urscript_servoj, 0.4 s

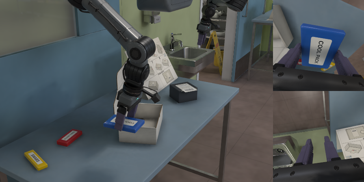R joints -67 9 68 124 -80 -22 43, 3 -518 1083, 19 0 -98, 0 100 0, 32. L joints -22 88 -120 95 68 -5 90, -143 584 1037, 26 3 -97, -11 99 0, 85. Torso joints 675. Base. Camera -749 1451 1574, 50 -78 -37, -85 -53 -2
servoj([-1.1647, 0.1488, 1.1881, 2.1651, -1.3994, -0.3763, 0.7544]) # right
rq_move(169) # right
servoj([-0.3906, 1.5301, -2.1008, 1.6497, 1.1873, -0.0939, 1.5777]) # left
rq_move(24) # left
set_torso([0.675])
set_base([0.000, 0.000, 0.0000])

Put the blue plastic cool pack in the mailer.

servoj([-0.4229, 1.4064, -2.0810, 1.8371, 1.2586, -0.2677, 1.4117]) # left
rq_move(37) # left
set_base([0.000, 0.000, -0.0001])
